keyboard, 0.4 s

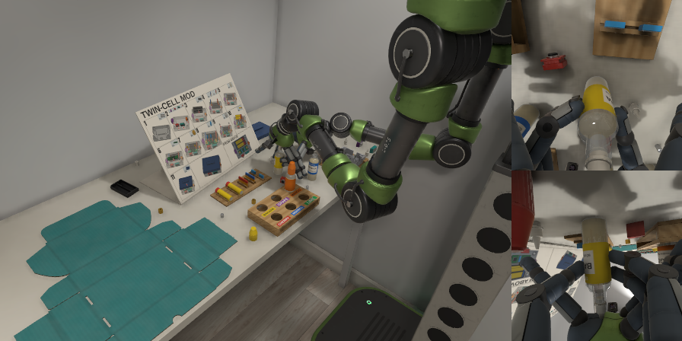R 104 668 1049, -73 43 -53, 59 0 -80, 25, tips 0 -21 145, 12 21 146, -12 21 146. L 100 693 1045, -1 100 1, -72 -1 69, 126, tips 0 101 129, 12 -100 131, -12 -100 131. Base. Camera 1545, 2 57 82, 100 -3 0

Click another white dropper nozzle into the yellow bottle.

R> x15 L> d1 f2
